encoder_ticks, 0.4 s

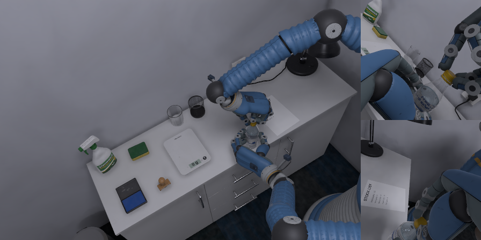R joints 115 -1 31 61 152 98 5, 658 -163 227, -1 0 -100, -90 -44 1, 17, tips 17 53 197, 42 90 198, 12 102 200, -19 69 90. L joints 91 13 39 102 -36 51 40, 653 -150 109, 8 -94 -34, -100 -9 0, 53, tips 25 -35 197, 37 -113 200, 7 -113 200, -22 -108 194. Torso joints 326. Camera 570 609 1425, 28 -49 -83, -95 -28 -15
3357,2032,2402,2743,3778,3167,2109,17,17,53,197,42,90,198,12,102,200,-19,69,90,3087,2198,2495,3205,1635,2628,2498,53,25,-35,197,37,-113,200,7,-113,200,-22,-108,194,326

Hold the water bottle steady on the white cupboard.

3356,2034,2402,2745,3783,3161,2118,21,14,50,196,42,94,198,12,105,200,-19,69,90,3085,2194,2495,3207,1650,2640,2488,57,25,-32,197,37,-117,200,7,-117,200,-22,-111,194,326
